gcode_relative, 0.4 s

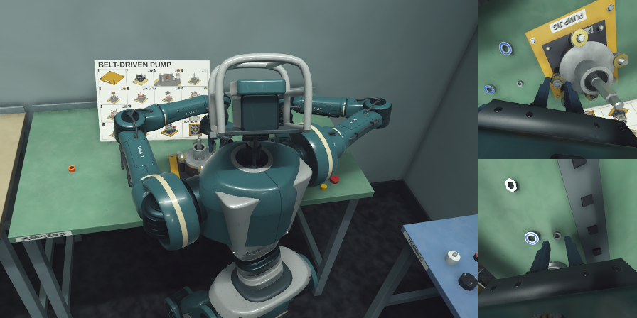R 336 -362 48, 0 0 -100, 89 -47 0, 29. L 379 -118 103, 0 0 -100, 80 60 0, 27. Base. Camera -550 465 1082, 59 -44 -68, -54 -84 7

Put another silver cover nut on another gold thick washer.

T2 G91 G1 X0.2 Y-0.4 Z0.1 A0.0 B0.0 C45.9 S27.1
